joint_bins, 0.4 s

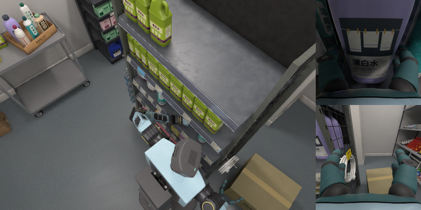R joints -47 68 -38 125 80 75 42, 291 -279 105, 100 1 0, 1 -100 0, 112, tips 19 -67 131, 19 67 130, -19 67 130, -19 -67 131. L joints 10 59 -56 90 38 38 100, 491 212 66, 77 -64 0, -64 -77 0, 112, tips 19 70 129, 19 -70 129, -19 -70 129, -19 70 129. Torso joints 732. Base. Camera -175 -181 1655, 28 39 -88, 77 -63 -3

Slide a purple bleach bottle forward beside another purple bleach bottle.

128 128 128 128 128 128 128 255 128 128 128 128 128 128 128 128 128 128 128 128 131 124 127 126 127 125 129 255 128 128 128 128 128 128 128 128 128 128 128 128 128 128 128 128
